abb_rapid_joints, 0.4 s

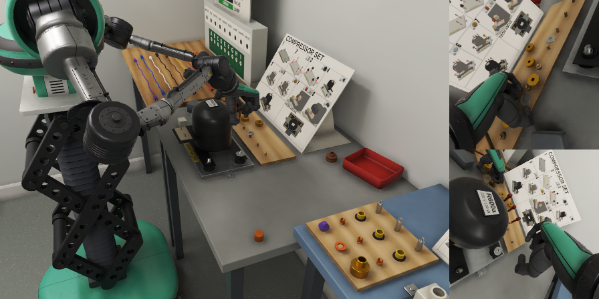R joints 12 58 -23 122 44 -61 2, 445 -239 958, 12 -17 -98, 81 58 0, 19, tips 17 23 107, 17 71 108, 6 44 74, -10 40 66, -22 39 59. L joints 39 31 -60 78 45 -42 5, 532 97 808, 1 0 -100, -82 58 -1, 23, tips 17 -20 106, 17 -73 107, 7 -44 74, -10 -41 66, -21 -39 60. Torso joints 357. Base. Camera 53 -1113 1485, 30 78 -55, 93 -36 -1
T_ROB_R: MoveAbsJ [11.8,57.8,-22.8,121.6,44.3,-61.5,1.6], vmax, fine, tool0;
T_ROB_R: g_MoveTo 19.1;
T_ROB_R: Set_thumb [16.8,23.1,106.8];
T_ROB_R: Set_index [16.7,70.7,108.2];
T_ROB_R: Set_middle [6.0,43.6,74.0];
T_ROB_R: Set_ring [-10.1,40.3,65.7];
T_ROB_R: Set_little [-21.7,38.8,59.4];
T_ROB_L: MoveAbsJ [39.4,31.3,-59.5,78.0,44.9,-42.1,5.1], vmax, fine, tool0;
T_ROB_L: g_MoveTo 23.4;
T_ROB_L: Set_thumb [17.0,-20.0,106.4];
T_ROB_L: Set_index [16.8,-73.0,107.1];
T_ROB_L: Set_middle [6.6,-43.8,74.0];
T_ROB_L: Set_ring [-10.0,-40.7,65.8];
T_ROB_L: Set_little [-21.1,-39.3,59.5];
Set_torso [356.7];
Set_base [0.0,0.0,0.0];

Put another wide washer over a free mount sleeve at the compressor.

T_ROB_R: MoveAbsJ [11.9,57.8,-22.8,121.6,44.2,-61.6,1.6], vmax, fine, tool0;
T_ROB_R: Set_thumb [16.1,22.3,106.9];
T_ROB_R: Set_index [16.4,70.7,108.1];
T_ROB_R: Set_middle [6.0,43.7,74.1];
T_ROB_R: Set_ring [-10.2,40.0,65.1];
T_ROB_R: Set_little [-21.4,38.9,59.5];
T_ROB_L: MoveAbsJ [39.1,31.2,-59.7,77.8,44.7,-42.0,5.1], vmax, fine, tool0;
T_ROB_L: g_MoveTo 14.4;
T_ROB_L: Set_thumb [17.0,-25.0,106.4];
T_ROB_L: Set_index [16.7,-66.4,107.5];
T_ROB_L: Set_middle [6.6,-43.8,74.1];
T_ROB_L: Set_ring [-10.1,-40.6,65.0];
T_ROB_L: Set_little [-20.8,-39.3,59.6];
Set_base [0.0,-0.1,0.0];
